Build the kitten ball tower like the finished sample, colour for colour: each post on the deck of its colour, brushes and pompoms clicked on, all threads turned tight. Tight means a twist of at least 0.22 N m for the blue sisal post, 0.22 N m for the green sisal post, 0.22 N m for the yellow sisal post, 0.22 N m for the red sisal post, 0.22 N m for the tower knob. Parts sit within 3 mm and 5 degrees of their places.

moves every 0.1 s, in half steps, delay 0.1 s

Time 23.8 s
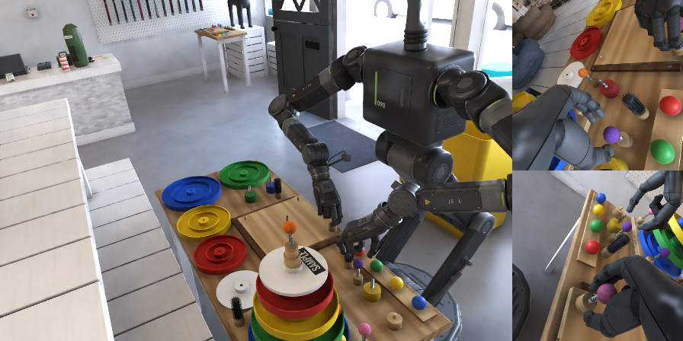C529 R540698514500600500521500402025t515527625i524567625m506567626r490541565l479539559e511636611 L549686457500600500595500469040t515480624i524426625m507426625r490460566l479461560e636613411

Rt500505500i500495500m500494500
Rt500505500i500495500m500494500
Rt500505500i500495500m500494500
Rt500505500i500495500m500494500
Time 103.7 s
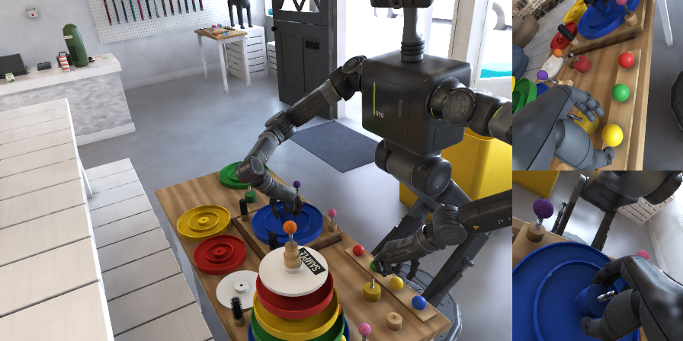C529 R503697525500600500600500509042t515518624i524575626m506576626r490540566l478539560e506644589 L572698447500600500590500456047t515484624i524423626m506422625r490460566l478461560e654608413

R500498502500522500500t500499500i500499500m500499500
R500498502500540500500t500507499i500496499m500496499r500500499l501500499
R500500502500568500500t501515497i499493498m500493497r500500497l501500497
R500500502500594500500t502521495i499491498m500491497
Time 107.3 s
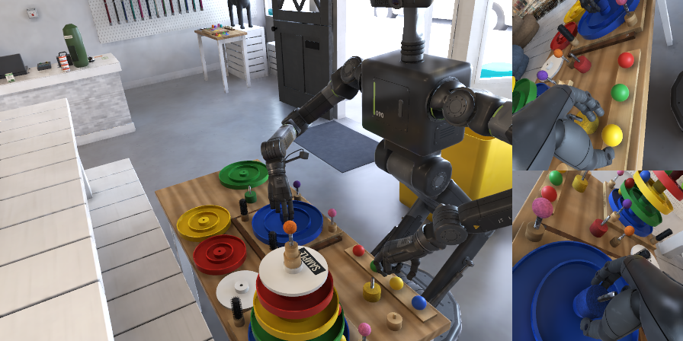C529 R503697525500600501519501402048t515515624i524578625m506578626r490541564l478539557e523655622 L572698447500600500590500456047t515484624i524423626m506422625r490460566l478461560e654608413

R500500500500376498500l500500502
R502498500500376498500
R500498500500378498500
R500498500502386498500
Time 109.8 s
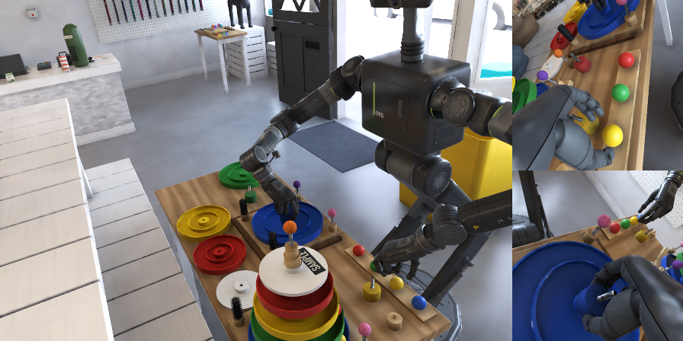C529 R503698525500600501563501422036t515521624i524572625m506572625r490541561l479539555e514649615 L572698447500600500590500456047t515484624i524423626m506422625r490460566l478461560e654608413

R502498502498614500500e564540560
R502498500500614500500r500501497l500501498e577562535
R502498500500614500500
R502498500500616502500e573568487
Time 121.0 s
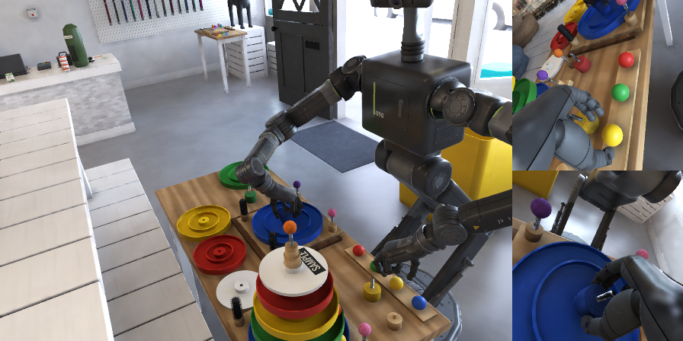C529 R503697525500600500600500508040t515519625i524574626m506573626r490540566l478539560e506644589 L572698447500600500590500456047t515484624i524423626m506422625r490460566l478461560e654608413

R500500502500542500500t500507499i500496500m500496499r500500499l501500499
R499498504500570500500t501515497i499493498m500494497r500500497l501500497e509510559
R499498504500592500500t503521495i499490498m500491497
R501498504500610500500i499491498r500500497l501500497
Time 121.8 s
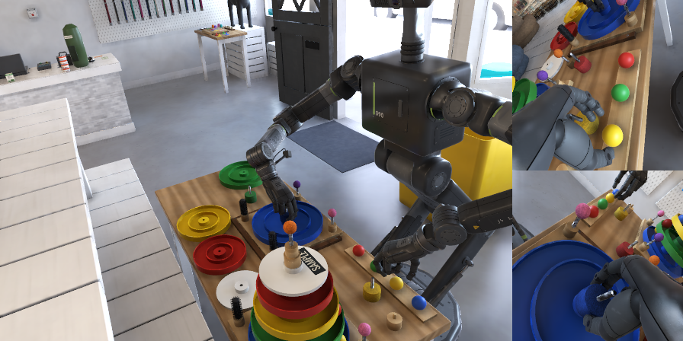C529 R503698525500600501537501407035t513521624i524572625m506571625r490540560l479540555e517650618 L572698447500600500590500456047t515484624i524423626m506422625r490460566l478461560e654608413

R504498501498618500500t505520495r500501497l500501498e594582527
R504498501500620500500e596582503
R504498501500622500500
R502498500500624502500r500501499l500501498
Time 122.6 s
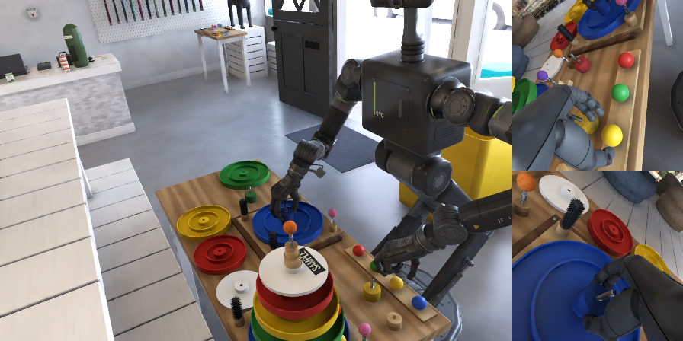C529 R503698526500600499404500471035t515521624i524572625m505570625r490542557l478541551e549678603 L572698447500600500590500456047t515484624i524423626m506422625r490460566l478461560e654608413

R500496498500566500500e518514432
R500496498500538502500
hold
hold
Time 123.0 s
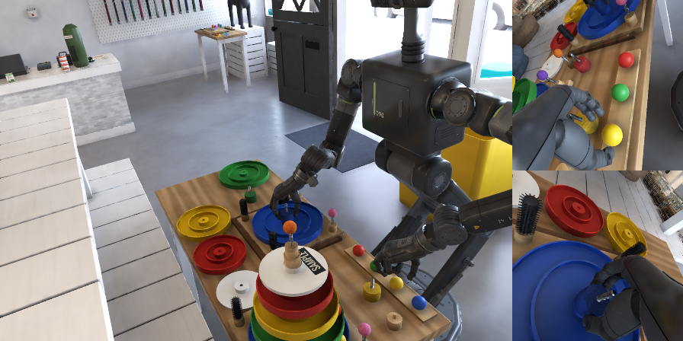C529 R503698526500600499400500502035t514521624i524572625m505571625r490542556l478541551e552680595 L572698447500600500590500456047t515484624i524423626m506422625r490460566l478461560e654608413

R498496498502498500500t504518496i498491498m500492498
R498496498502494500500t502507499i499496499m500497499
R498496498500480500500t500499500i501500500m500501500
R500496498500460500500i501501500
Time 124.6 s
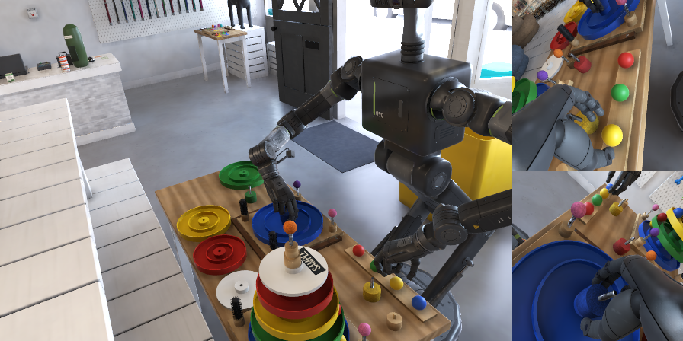C529 R503698525500600501566501425048t515515624i524579625m506578625r490540564l478539558e515652611 L572698447500600500590500456047t515484624i524423626m506422625r490460566l478461560e654608413

R500498500500384498500r500500502
R500498500500392500500l500500501
R500498500500414500500
R500498502500438500500
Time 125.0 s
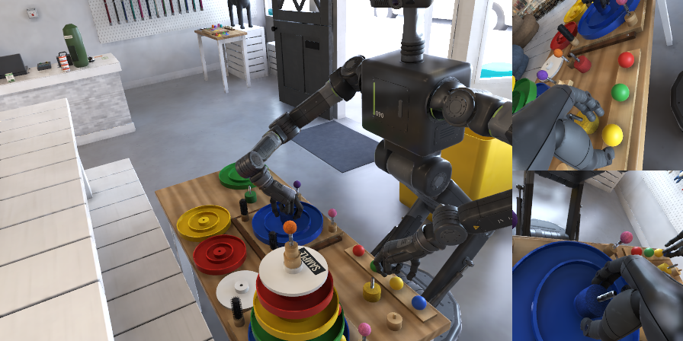C529 R503698525500600500599500488048t515515624i524579625m506578625r490540566l478539559e509648593 L572698447500600500590500456047t515484624i524423626m506422625r490460566l478461560e654608413

R498500502502466500500e489484474
hold
hold
hold
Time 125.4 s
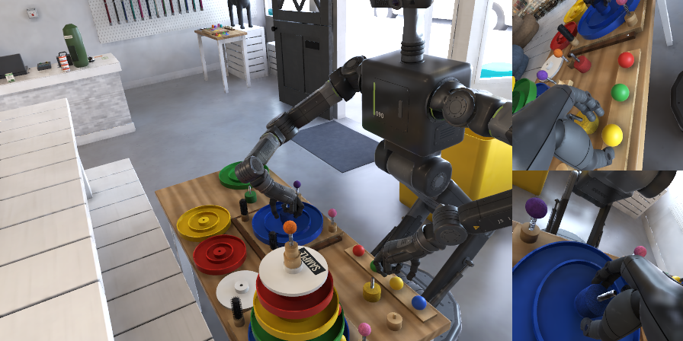C529 R503698525500600501600500503048t515515624i524579625m506578625r490540566l478539559e507646590 L572698447500600500590500456047t515484624i524423626m506422625r490460566l478461560e654608413

hold
R500498502500502500500t500502500i500498500m500498500
R500498502500504500500t500505500i500495500m500495500
R500498502498504500500t500505500i500495500m500495500
R500500502498508500500t500504500i500495500m500495500
R500500502500522500500t501500500i500499500m500499500
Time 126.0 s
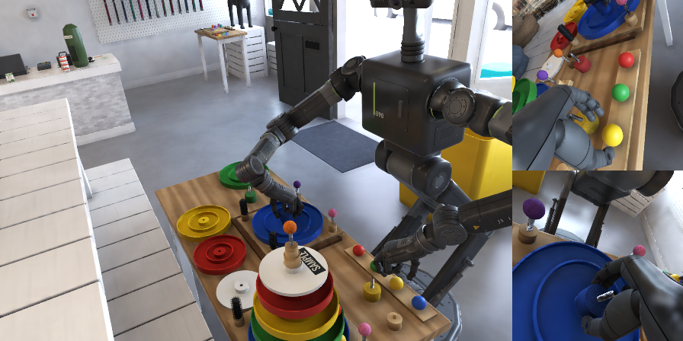C529 R503698525500600500600500501041t515519624i524574626m506574625r490540566l478539559e508646591 L572698447500600500590500456047t515484624i524423626m506422625r490460566l478461560e654608413

R500500502500540500500t501507499i500497499m500497499r500500499l501500499
R500498502500568500500t501516497i499493499m500494498r500500497l501500497
R500498502500594500500t501517497i499492499m500492498
R500498502500612500500t501512498i499494499m500494498r500500497l501500497
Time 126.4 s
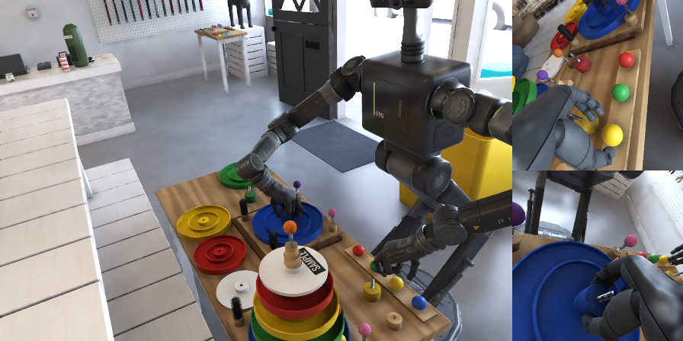C529 R503698525500600501594500466037t515521624i524573625m506573625r490540564l479539557e511649601 L572698447500600500590500456047t515484624i524423626m506422625r490460566l478461560e654608413

R500498502498620500500t501513497i499493498m500493498r500500497
R500498502498622500500l500500498
R500498502500618500500t501516497i499492499m499492498r500500497l500500498
R500498502500614500500t502518497i499491499m499491498l500500498e553524555
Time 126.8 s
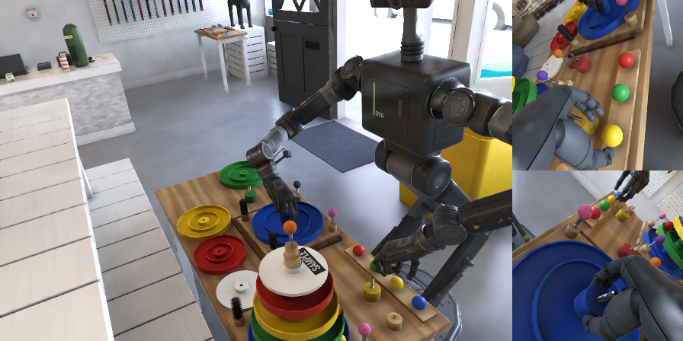C529 R503698525500600500547500412037t515521624i524573625m507572625r490540561l479539555e518653616 L572698447500600500590500456047t515484624i524423626m506422625r490460566l478461560e654608413

R500498502500612500500t503520495i499490498m500490497r500501497l500501498
R500498502500614500500m500490497l500501498
R500498500500620502500r500501498e571570477
R500498500500622502500t502518496r500501499l500501499
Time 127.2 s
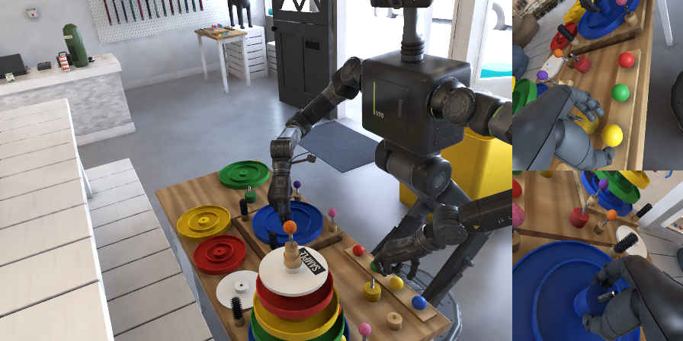C529 R503698525501600500460500408036t515522624i524573625m506573625r490541558l478540552e532663622 L572698447500600500590500456047t515484624i524423626m506422625r490460566l478461560e654608413

R500498500500622502500
R498498500500620500500
R498498502502614500500i498490498r499501499l500501499
R498498502502596500500
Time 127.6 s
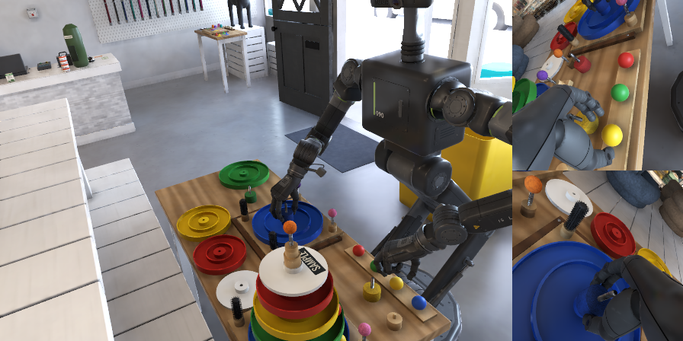C529 R503698525500600498409500458036t515521624i524572625m506572625r490542557l478541551e544674610 L572698447500600500590500456047t515484624i524423626m506422625r490460566l478461560e654608413

R500498502504570499500e524518420
R500496502502540500500m500491497r500501500
Rt501513497i499493499m500493498
Rt501514497
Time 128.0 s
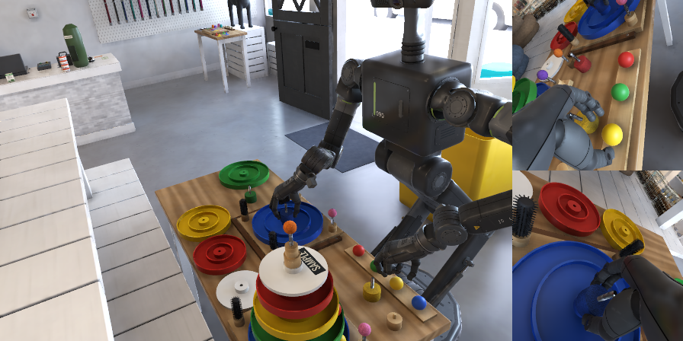C529 R503698525500600499401500510036t515521624i524573625m506572625r490543556l478542551e550679593 L572698447500600500590500456047t515484624i524423626m506422625r490460566l478461560e654608413

hold
Rt501516496i498491498m500492497
Rt500511498i499494499m500495498
R498498502500498500500t500502500i500499500m500499500
R498498502500492500500t500499500i500501500m500501500
R498498502500476500500t500499500i500502500m500502500
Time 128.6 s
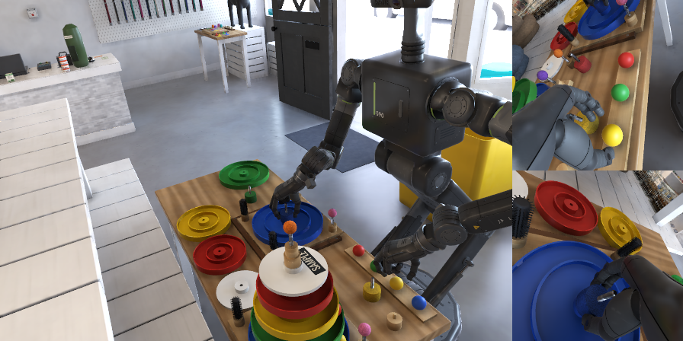C529 R503698525500600499400500510038t516520624i524573626m506573626r490543556l478542550e550679594 L572698447500600500590500456047t515484624i524423626m506422625r490460566l478461560e654608413

R500498502500456500500t500499500i500502500m500502500
R498498502500430500500t499498500i500503500m500502500
R498500500500406500500t499496500i500504500m500504500r500499502l500499501e452462594
R498500500500392500500t499497500i500503500r500500504l501498505
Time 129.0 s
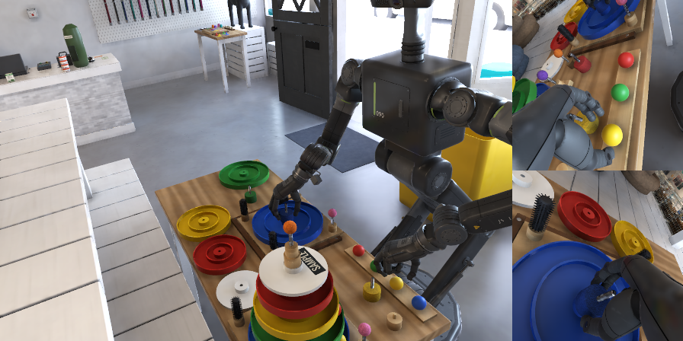C529 R503698525500600500402500481043t516518625i524576626m506575626r490543556l478542550e547677602 L572698447500600500590500456047t515484624i524423626m506422625r490460566l478461560e654608413

R500500500500384498500i500501500r500499504l500499504
R500498500500384498500r500499503l501499505
R498498500498384498500r500497504l501499504
R496498501498386498500r500498504l501499504
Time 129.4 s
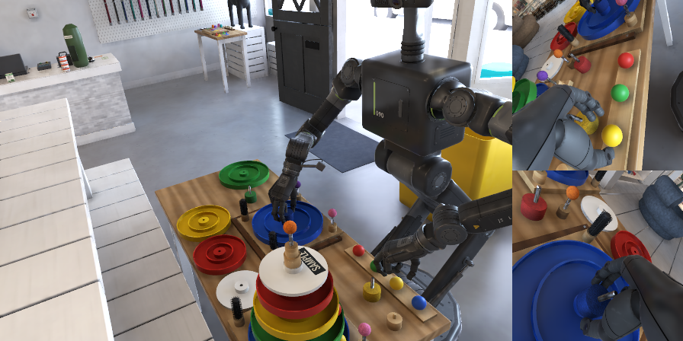C529 R504698525500600501453501412048t515515625i524578626m506579626r490541561l478540556e530661623 L572698447500600500590500456047t515484624i524423626m506422625r490460566l478461560e654608413

R496498501498390498500l500500502
R498498500500392498500r500500502l500500501e446462471
R498498500498398498500
R500498498498420498500
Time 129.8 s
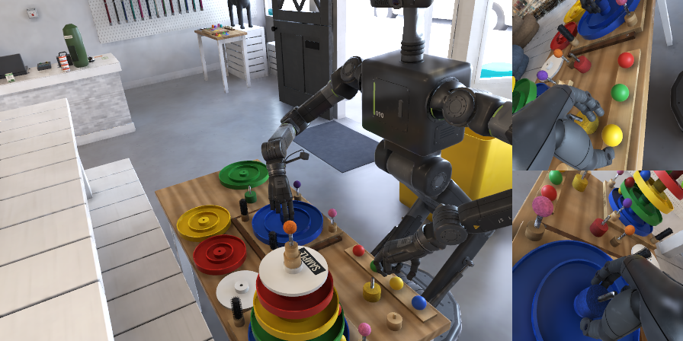C529 R503698525499600501527501404048t515515625i524578626m506579626r490540565l478539559e519652619 L572698447500600500590500456047t515484624i524423626m506422625r490460566l478461560e654608413

R500498500500446498500
R500498500500472498500
hold
hold
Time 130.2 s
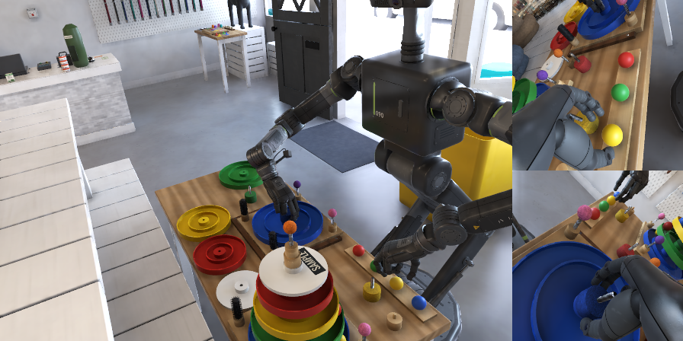C529 R503698525501600500558500418048t515515625i524578626m506579626r490540565l478539559e516651614 L572698447500600500590500456047t515484624i524423626m506422625r490460566l478461560e654608413

Rt500501500i499499500m500499500
R500500502500502500500t500505500i499494500m500495500
R500500502500504500500
R500500502500504500500t500505500i500494500m500494500
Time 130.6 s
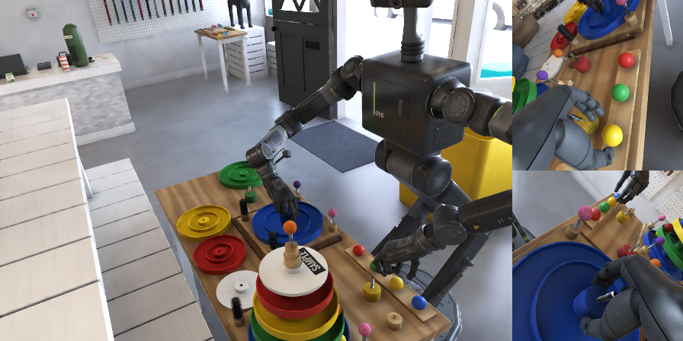C529 R503698525501600500557500418041t515518625i523574626m506575626r490540565l478539559e516651614 L572698447500600500590500456047t515484624i524423626m506422625r490460566l478461560e654608413

R498498502500506500500t499500500i500499500m500494500
R498498502500516500500t500499500m500497500
R498500502500530500500t501515497i499492498m500494497r500501499
R498500502500550500500t503530492i499485496m499487495r500500497l501500497
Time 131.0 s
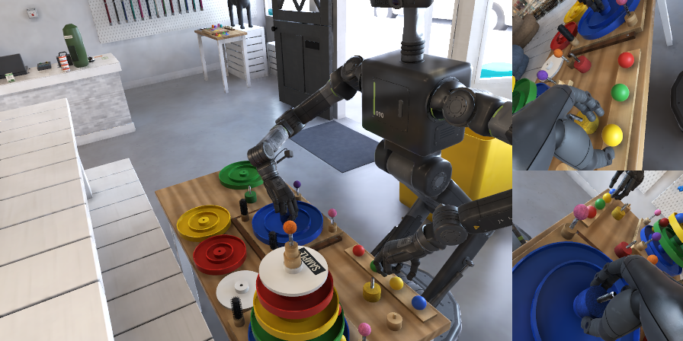C529 R503698525501600500547500412039t515519624i523573626m507572626r490540565l478539559e517652616 L572698447500600500590500456047t515484624i524423626m506422625r490460566l478461560e654608413

R496498503500564500500t503529492i499485496m499487495r500500497
R498496502500566500500t503528492i498485497m499486496r500500497
R496496503500562502500t504530491i498484496m500485495r500500497l501500498
R496496503500558502500t505534489i497482496m500483494l501500498
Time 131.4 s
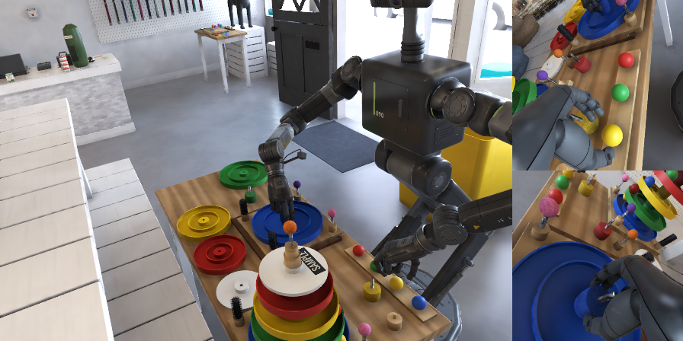C529 R503698525501600500505500400036t513521624i525571625m506572625r490540561l479539556e522654623 L572698447500600500590500456047t515484624i524423626m506422625r490460566l478461560e654608413

R496498503500552500500t507537487i497481495m499481493r500500497l500500498
R498496502500538500500t506538485i497480494m499480492l500500498
R498496502500526500500i497479494r500501498l500500498
R498496500502520500500t505538486r500501498l500501498
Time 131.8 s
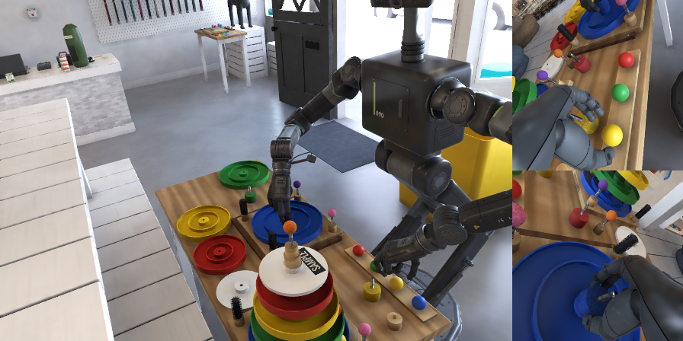C529 R503698525500600499477499403035t515522624i525571625m507572625r490540558l479539553e526657625 L572698447500600500590500456047t515484624i524423626m506422625r490460566l478461560e654608413

R498496500502518500500
R498496502502518500500
R498496502500520500500t506538485r499501499l500501499
R498498502500530500500
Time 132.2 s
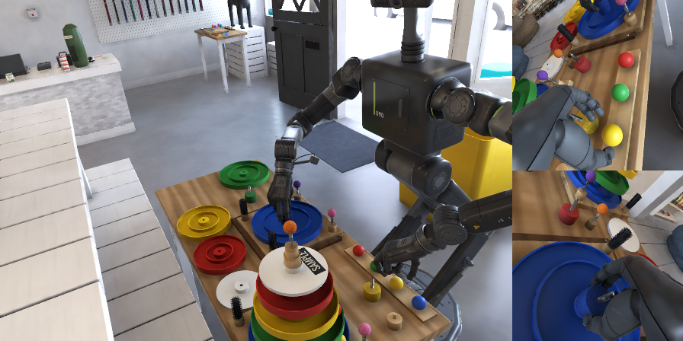C529 R503698525500600499465499406035t514521624i525571625m507572625r490541557l478541552e528659624 L572698447500600500590500456047t515484624i524423626m506422625r490460566l478461560e654608413

R498498502502542500500
R498496502502550500500t508538485r500502499
R498496502502550500500
R498496502500540500500
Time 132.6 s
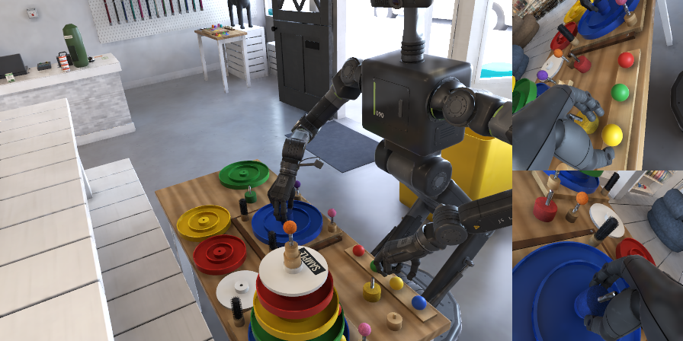C529 R503698525500600499438500421035t512522624i526571625m507573625r490543556l478541551e534664621 L572698447500600500590500456047t515484624i524423626m506422625r490460566l478461560e654608413

R498500502500486500500t511538486l500501500
hold
hold
hold
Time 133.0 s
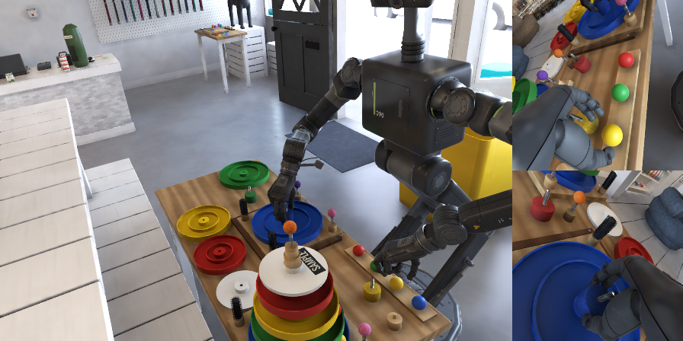C529 R503698525500600499443499418035t516521624i525571626m507572625r490543556l478542551e533663622 L572698447500600500590500456047t515484624i524423626m506422625r490460566l478461560e654608413

hold
R500498500502500500500t504522494i497488497m499489496 L500500500
R500498500504500499500t501502500i500499500m500499500 L500504502
Rt500499500i500501500m500501500 L500510502
R500498502502500500500t500499500i500501500m500501500 L500512502
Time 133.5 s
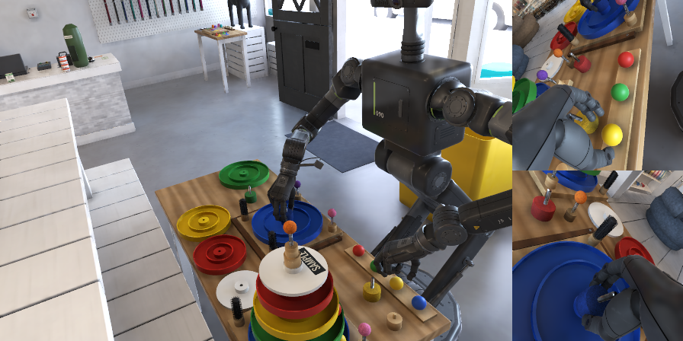C529 R503698525500600500444500417037t515520624i525572626m507572625r490543556l478542551e532663622 L572698447500600500590500456047t515484624i524423626m506422625r490460566l478461560e654608413

R500498502500498500500t501499500i500502500m500502500 L500514502
R500496502t501499500i500502500m500502500 L498516502
R500488502t500493500i499507500m500507500r500499502l500499501 L498518502
R498472502t500495500i499505500r500498506l501498505 L498516502
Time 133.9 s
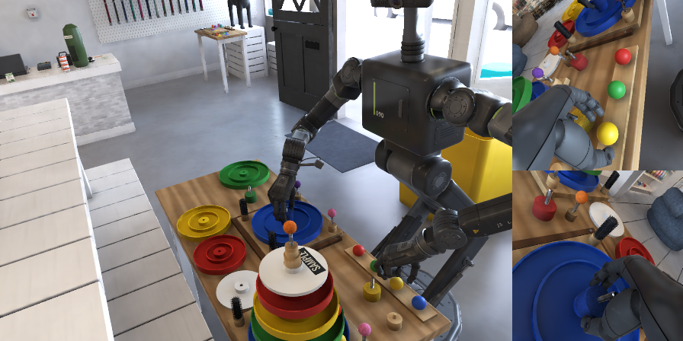C529 R503697525500600500444500417043t516517625i526575626m507576626r490543556l478542551e532663621 L572702448500600500590500456047t515484624i524423626m506422625r490460566l478461560e654611414

R498448500500502500500t499498500m500504500r500499504l500499503 L500516500
R498430500i499500500m500499500r500497504l501499505 L500514500
R500438500r500498504l500500503 L498510500
R500456500t500501500l500500502 L498506502
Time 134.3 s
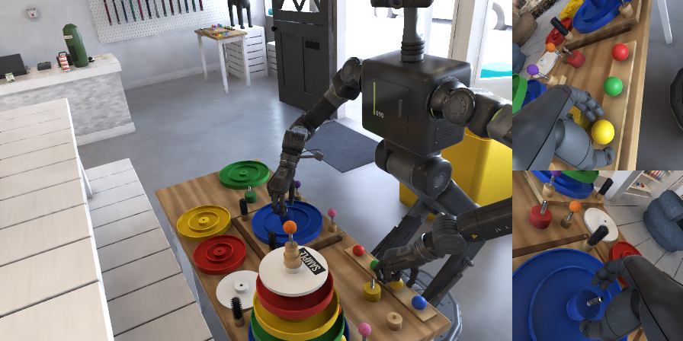C529 R503687525500600500444500417050t515514625i524579626m507580626r490540562l478540556e528660620 L573706447500600500590500456047t515484624i524423626m506422625r490460566l478461560e653613414

R498478502l500500502
Rr500500502 L500500500
Rr500501502
R500500500l501499501
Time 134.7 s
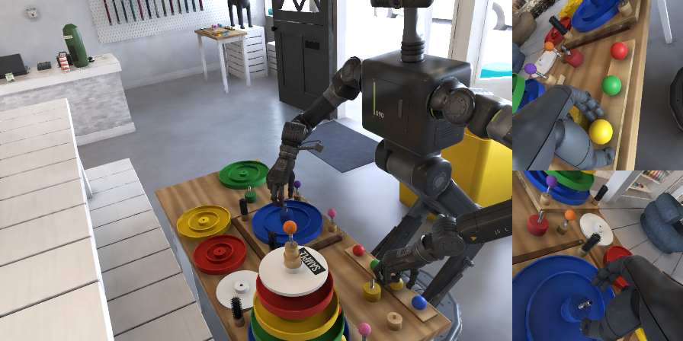C529 R503683525500600500444500417049t515514625i524579626m507579626r490539565l478540559e527660619 L573706448500600500590500456047t515484624i524423626m506422625r490460566l478461560e653614414

hold
hold
hold
L496498503
hold
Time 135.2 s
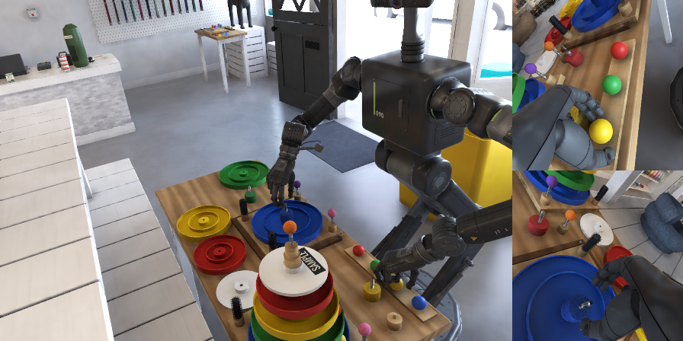C529 R503683525500600500444500417049t515514625i524579626m507579626r490540566l479539560e527660619 L573706447500600500590500456047t515484624i524423626m506422625r490460566l478461560e653614414

hold
hold
L500498502500502500500t500495500i500506499m500505500
L500498502500504500500
L500498500500504500500t500495500i500505500m500505500
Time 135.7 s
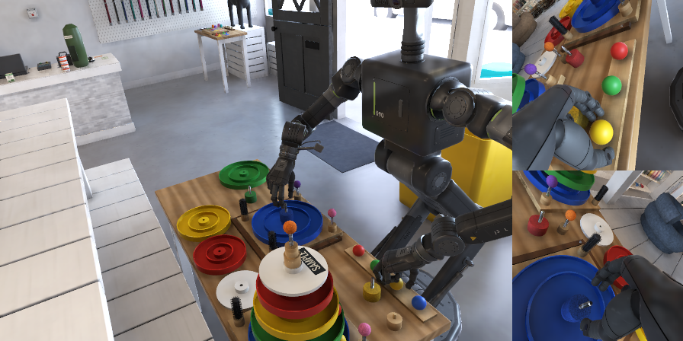C529 R503683525500600500444500417049t515514625i524579626m507579626r490540566l479539560e527660619 L572706448500600500589500455045t515483624i524424626m506424625r490460566l478461560e653614414

L498498500500504500500t500496500i500504500m500505500
L498500500500504500500t500496500i500504500m500505500
L498500502500504500500t500496500i500505500m500505500
L500498502500504500500t500501500i500501500m501500500
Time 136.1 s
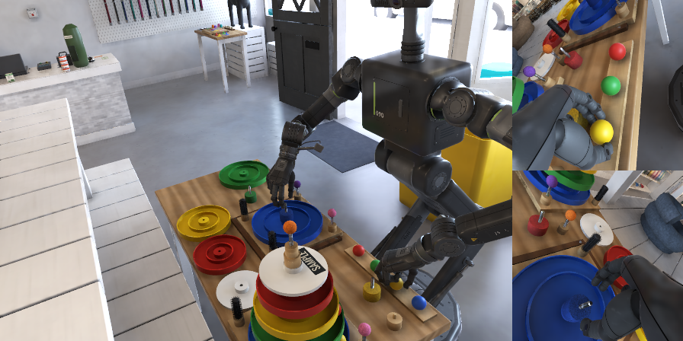C529 R503683525500600500444500417049t515514625i524579626m507579626r490540566l479539560e527660619 L572706448500600500588500452032t515478624i524431625m506431625r490460566l478461560e653614414

L500498502500504500500t500495499i499501500m500502499r500500499l500500499
L500500500500504500500t501488497i499504499m500504498r500500497l501500497
Lt501483496i499507498m500507497
Lt501485497m500507498r500500497l501499497
